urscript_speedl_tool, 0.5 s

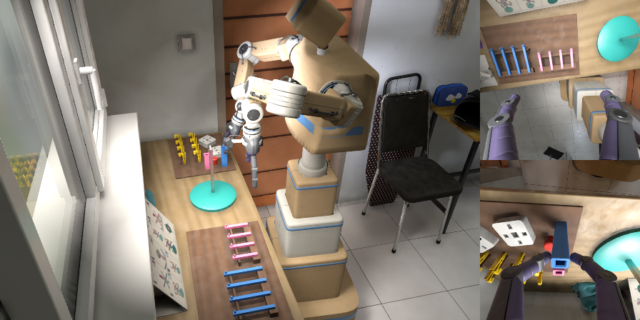R -81 1070 1659, -41 90 -11, 25 0 -97, 29, tips 0 -22 146, 0 24 147. L 35 826 1137, 0 100 0, -13 0 99, 126, tips 0 75 146, 0 -74 147. Base. Camera 1177, 0 57 82, 100 1 0

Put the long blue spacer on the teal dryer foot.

speedl(in_tool([-0.014, 0.000, -0.029, 0.00, 0.00, 0.00]), a=5) # right
rq_move(239) # right
set_thumb([0.000, 0.025, -0.009]) # right
set_index([0.000, -0.036, -0.013]) # right
speedl(in_tool([0.000, 0.000, 0.000, 0.00, 0.00, 0.00]), a=5) # left
rq_move(0) # left
set_thumb([0.000, 0.000, 0.000]) # left
set_index([0.000, 0.000, 0.000]) # left
set_base([0.000, 0.000, 0.000])
